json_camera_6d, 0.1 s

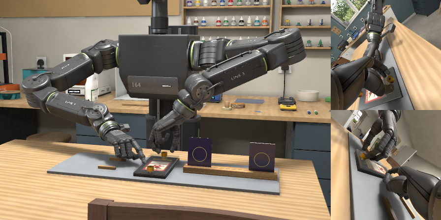R -94 157 1139, 26 94 -21, 51 -32 -80, 0, tips 28 65 79, 24 92 102, 4 34 54, -8 32 50, -19 31 46. L 0 112 1166, 2 98 17, 100 -2 -3, 25, tips 12 -21 104, 20 -58 105, 5 -59 105, -8 -34 55, -18 -33 50. Base. Camera 354, 0 -99 -17
{"right": {"position": [-0.094, 0.157, 1.139], "rotation": [0.818, -0.102, 0.566, 0.512, -0.320, -0.797], "gripper": 0.000, "thumb": [0.028, 0.065, 0.079], "index": [0.024, 0.092, 0.102], "middle": [0.004, 0.034, 0.054], "ring": [-0.008, 0.032, 0.050], "little": [-0.019, 0.031, 0.046]}, "left": {"position": [0.000, 0.112, 1.166], "rotation": [0.024, -0.172, 0.985, 1.000, -0.015, -0.028], "gripper": 0.025, "thumb": [0.012, -0.021, 0.104], "index": [0.020, -0.058, 0.105], "middle": [0.005, -0.059, 0.105], "ring": [-0.008, -0.034, 0.055], "little": [-0.018, -0.033, 0.050]}, "base": [0.000, 0.000, 0.000]}

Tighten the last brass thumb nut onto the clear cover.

{"right": {"position": [-0.095, 0.163, 1.139], "rotation": [0.820, -0.099, 0.563, 0.515, -0.299, -0.803], "gripper": 0.000, "thumb": [0.027, 0.066, 0.079], "index": [0.022, 0.076, 0.106], "middle": [0.004, 0.034, 0.054], "ring": [-0.008, 0.031, 0.050], "little": [-0.019, 0.031, 0.046]}, "left": {"position": [-0.002, 0.112, 1.168], "rotation": [-0.432, -0.153, 0.889, 0.902, -0.075, 0.425], "gripper": 0.025, "thumb": [0.012, -0.021, 0.104], "index": [0.020, -0.058, 0.105], "middle": [0.005, -0.059, 0.105], "ring": [-0.008, -0.034, 0.054], "little": [-0.018, -0.033, 0.050]}, "base": [0.000, 0.000, 0.000]}
